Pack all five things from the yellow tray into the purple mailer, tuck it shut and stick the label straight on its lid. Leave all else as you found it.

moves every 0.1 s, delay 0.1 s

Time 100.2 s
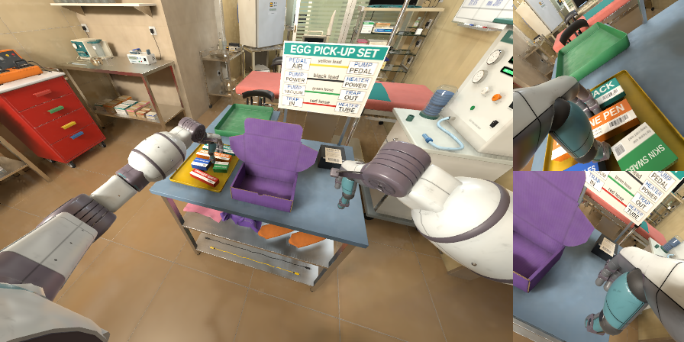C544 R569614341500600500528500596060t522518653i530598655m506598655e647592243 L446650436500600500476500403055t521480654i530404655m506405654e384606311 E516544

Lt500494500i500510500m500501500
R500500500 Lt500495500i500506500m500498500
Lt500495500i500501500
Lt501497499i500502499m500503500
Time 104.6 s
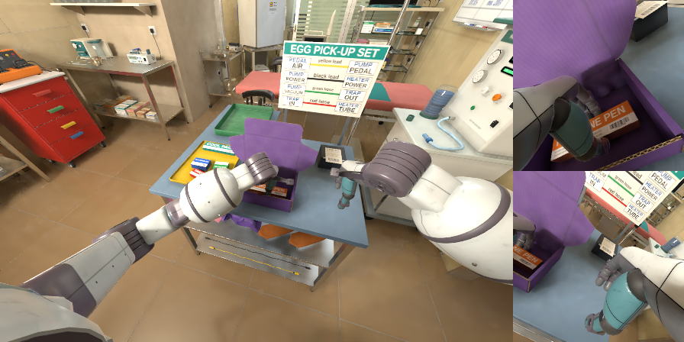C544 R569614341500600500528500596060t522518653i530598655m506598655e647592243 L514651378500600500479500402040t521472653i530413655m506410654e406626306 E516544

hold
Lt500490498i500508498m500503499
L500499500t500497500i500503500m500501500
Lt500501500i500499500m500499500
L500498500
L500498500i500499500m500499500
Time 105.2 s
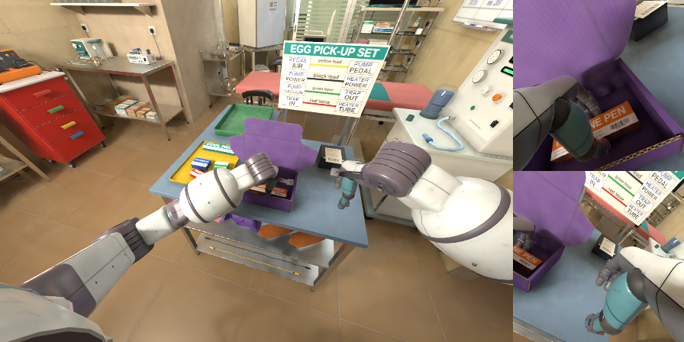C544 R569614341500600500528500596060t522518653i530598655m506598655e647592243 L514650378500600500479500402044t521474653i530411655m506409654e406626306 E516544

L500496500t501500500i500499500m500499500e498496503
L500485500t500502500i500497500m500497500
L500471501t500507500i500491500m500494500
L500458501t500511500i500489500m500491500
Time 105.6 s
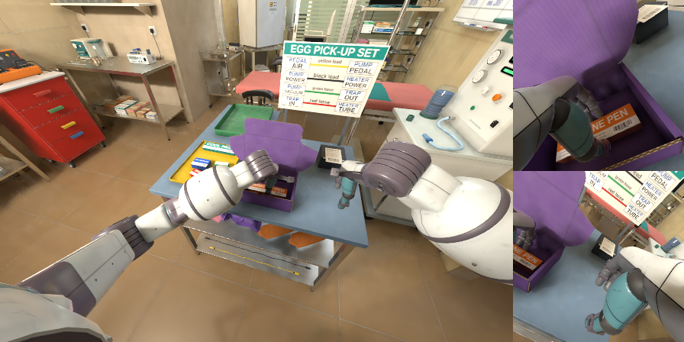C544 R569614341500600500528500596060t522518653i530598655m506598655e647592243 L514644378500600500479500402049t521476653i530408655m506406655e406624308 E516544

L496453501500501500500t500512500i500488500m500489500
L485466502501506501500t500512500i500489500m500488500
L473483504502512502500t500511500i500489500m500488500e466481500
L463494506502516501500t500511500i500489500m500489500e453479493
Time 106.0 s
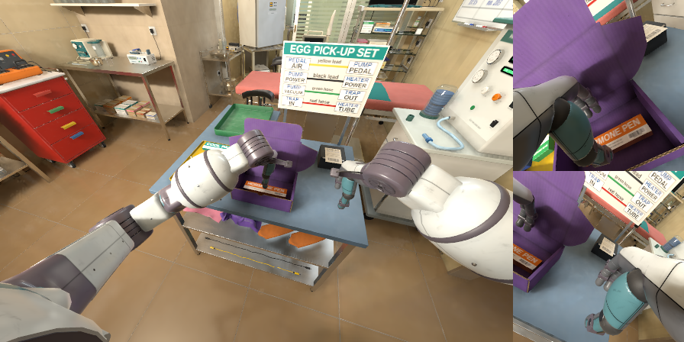C544 R569614341500600500528500596060t522518653i530598655m506598655e646592243 L507629379499600502470502405078t521491653i530393655m506392655e400617312 E516544

L458497507502517501500t500510500i500491500m500491500
L456500507502518501500m500495500
L456499507502518501500t500503500m500498500
L456499507502518501500
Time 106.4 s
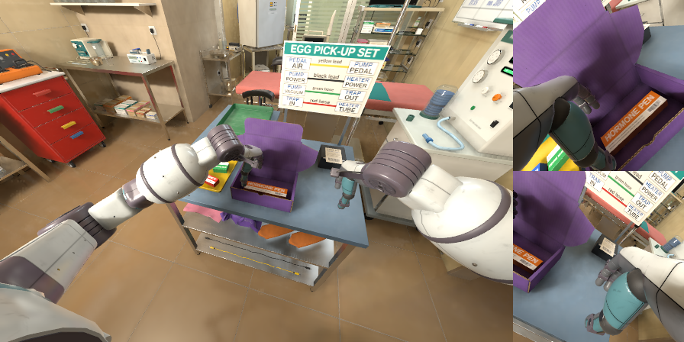C544 R569614341500600500528500596060t522518653i530598655m506598655e647592243 L490628382497600506446504416096t521500653i530384655m506384655e379607305 E516544

L456500507502518501500
L455500508502518501500
L455500507502518501500
L455499507502518501500
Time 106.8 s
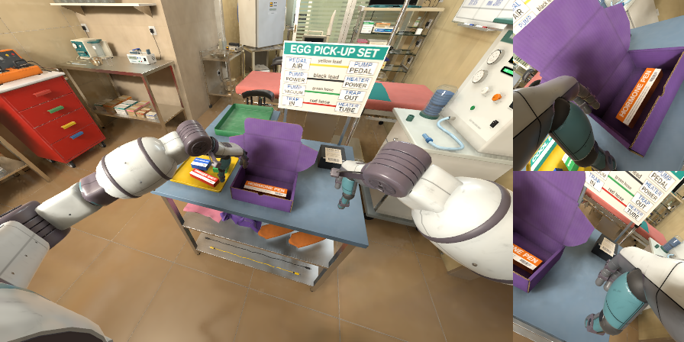C544 R569614341500600500528500596060t522518653i530598655m506598655e647592243 L471628385497599511425505434096t521500653i530384655m506384655e361595297 E516544

L455500507502518501500
L456500508502518501500
L457500510502518501500
L460502513503518501500
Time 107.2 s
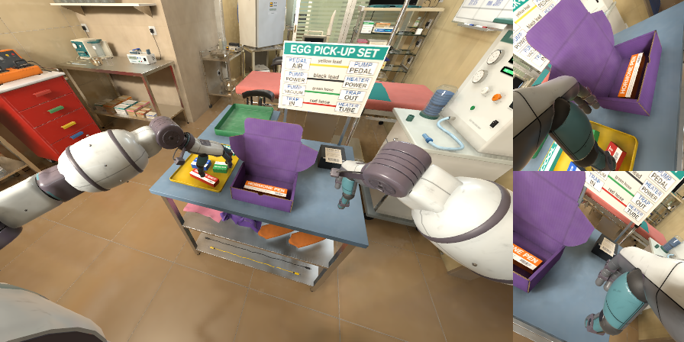C544 R569614341500600500528500596060t522518653i530598655m506598655e647592243 L452627388498599516410505457096t521500653i530384655m506384655e350583291 E516544

L464503517503518501500
L468505521502518501500
L472507525502518502500
L476509530502518502500
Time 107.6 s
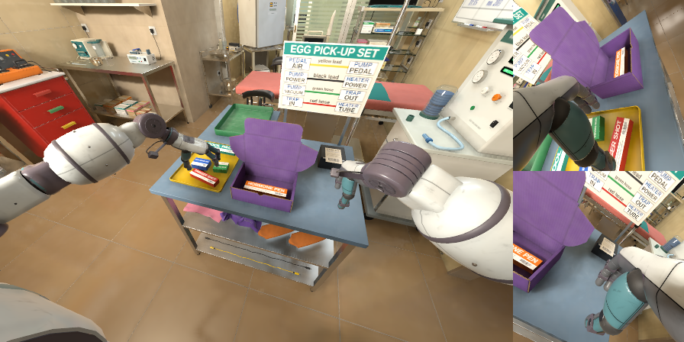C544 R569614341500600500528500596060t522518653i530598655m506598655e647592243 L438629397502598520401505484096t521500653i530384655m506384655e350582292 E516544

L480510533502518502500
L484511536503518503500
L486512539503518503500
L487513540503517503500e537505537
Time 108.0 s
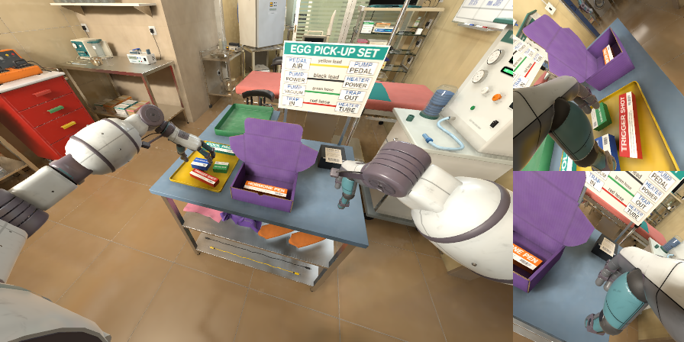C544 R569614341500600500528500596060t522518653i530598655m506598655e647592243 L431633412506597524401503512096t521500653i530384655m506384655e363589304 E516544

L488512537503516503500e535499536
L492507523502510503500
hold
L499500500500500502500
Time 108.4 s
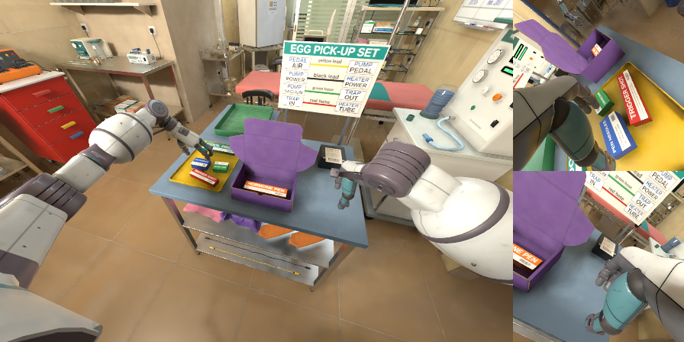C544 R569614341500600500528500596060t522518653i530598655m506598655e646592243 L427637422508597525404501527096t521500653i530384655m506384655e372588313 E516544

hold
hold
hold
hold
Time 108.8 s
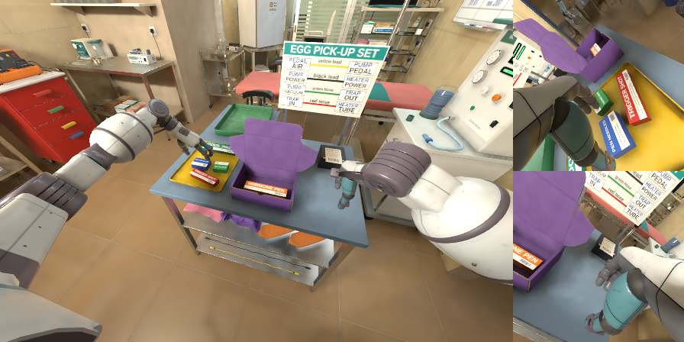C544 R569614341500600500528500596060t522518653i530598655m506598655e647592243 L427637422507597525404500527096t521500653i530384655m506384655e373588314 E516544

L500500501
hold
hold
hold
L500513500
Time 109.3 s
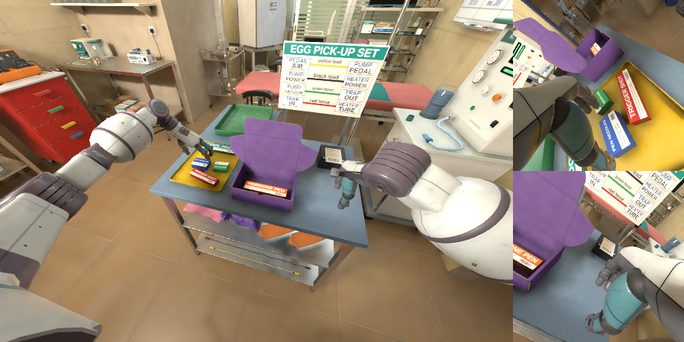C544 R569614341500600500528500596060t522518653i530598655m506598655e647592243 L427637423507597525404500527096t521500653i530384655m506384655e373588314 E516544

L500525501
L500527501500499500500
L500520501
L500515499
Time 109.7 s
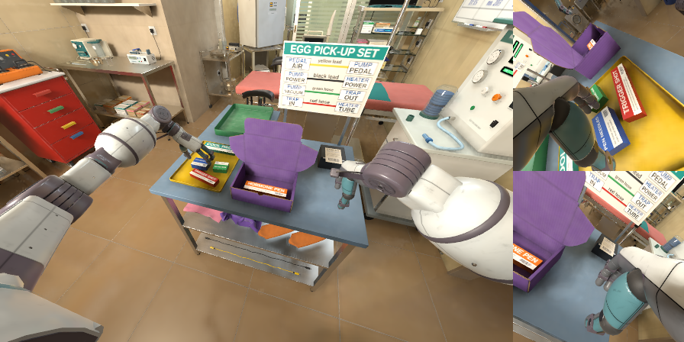C544 R569614341500600500528500596060t522518653i530598655m506598655e647592243 L427646423507597525404500526096t521500653i530384655m506384655e375592313 E516544

L500512499
L499507500
hold
hold
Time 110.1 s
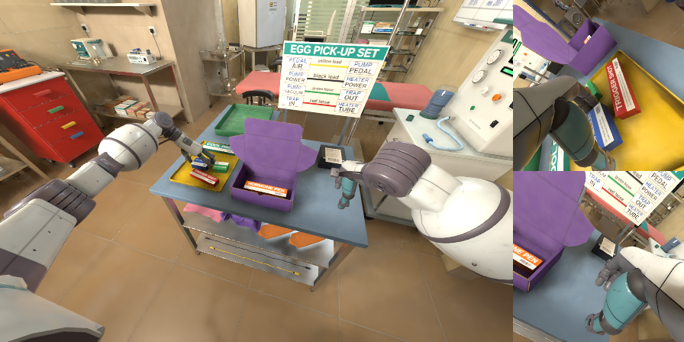C544 R569614341500600500528500596060t522518653i530598655m506598655e647592243 L427650423507597525404500526096t521500653i530384655m506384655e376593313 E516544

hold
hold
hold
L500500499
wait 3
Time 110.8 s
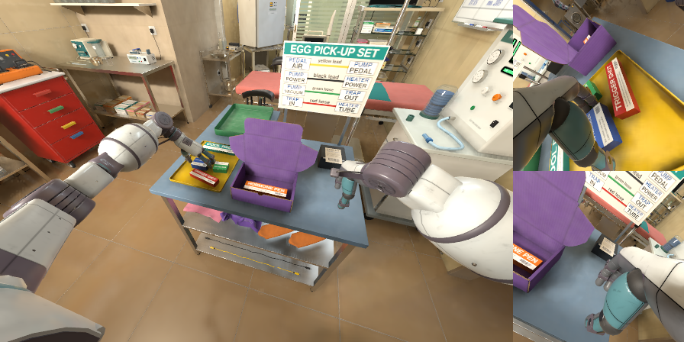C544 R569614341500600500528500596060t522518653i530598655m506598655e647592243 L427650423507597525404500526096t521500653i530384655m506384655e375593313 E516544

Lt500496500i500502500m500503500
Lt500493500i500506500m500507500
Lt500490500i500509500m500510500
Lt500495500i500509500m500505500
Lt500501500i500504500m500505500
Lt500497500i499500500m500501500
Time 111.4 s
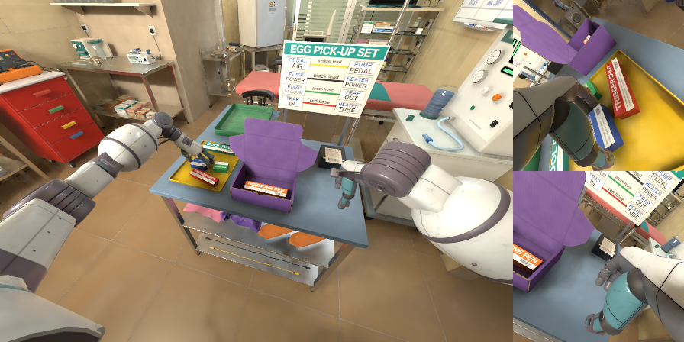C544 R569614341500600500528500596060t522518653i530598655m506598655e647592243 L427650423507597525404500526082t521494653i530392655m506391655e375593313 E516544

Lt500490500i500502500m500502499
Lt501483500i500506500m500502499
L500496500i500507500m500504499
L500489500t501485500i500510500m500507500
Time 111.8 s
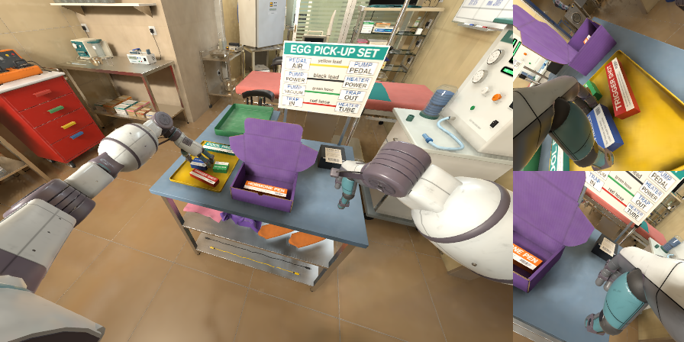C544 R569614341500600500528500596060t522518653i530598655m506598655e647592243 L427650423507597525404500526080t521491653i530391655m506391654e375593313 E516544

L504480497
L512473491
L522472483
L531477475e487495491
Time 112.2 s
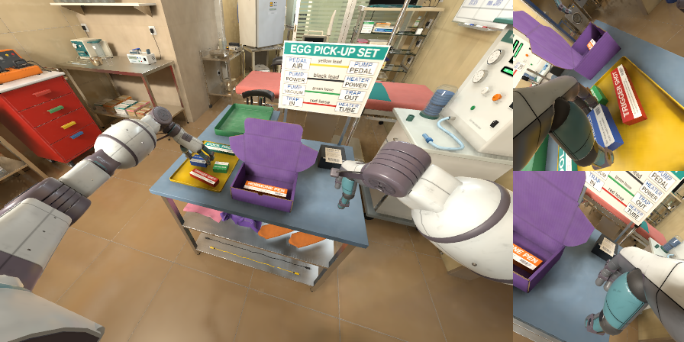C544 R569614341500600500528500596060t522518653i530598655m506598655e647592243 L430641420507597525403500526079t522491653i530392655m505392655e372591311 E516544

L536481471e488497491
L538481471500501499500e491499492
L540484472e495501495
L541485473499501499500
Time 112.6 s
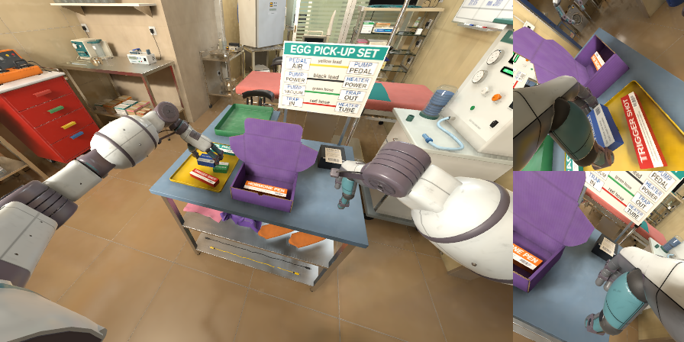C544 R569614341500600500528500596060t522518653i530598655m506598655e647592243 L446632408506596526404499527079t522491653i530392655m505392655e367590308 E516544

L544488476
L546490479
L548493482
L549496485
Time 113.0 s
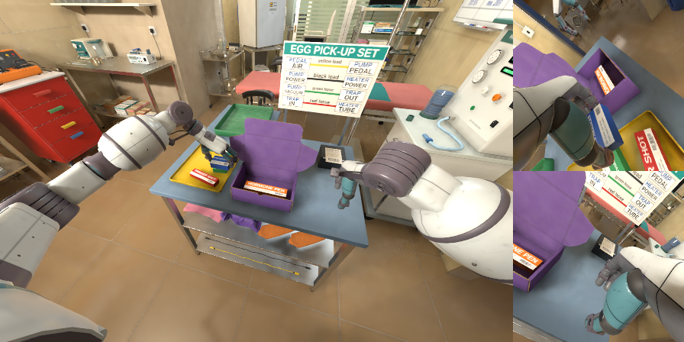C544 R569614341500600500528500596060t522518653i530598655m506598655e647592243 L465627398507597525404500527079t522491653i530392655m505392655e371593310 E516544

L550499486500501499500
L550500487e523508514
L550500488
L549499488t499485499
